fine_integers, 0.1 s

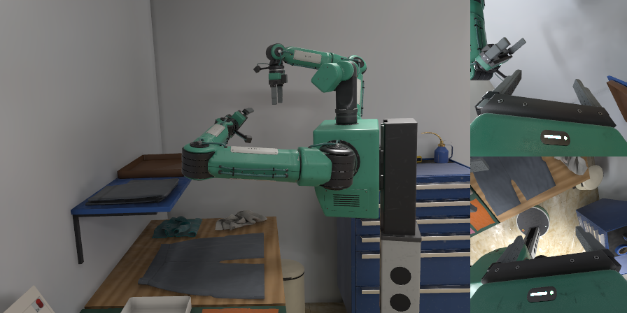R 366 -344 651, 0 0 -100, 0 -100 0, 110. L 487 -204 581, -9 -99 5, 68 -10 -73, 110. Base. Camera -30 1515 753, 30 -94 -18, -95 -30 -5
36579,-34369,65075,-31382,5,34,11000,48722,-20367,58091,7682,17225,-18808,11000,0,0,0

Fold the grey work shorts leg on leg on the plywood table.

36566,-34364,65075,-31395,5,19,11000,53076,-18858,57053,648,18529,-21438,11000,-1,-22,-2
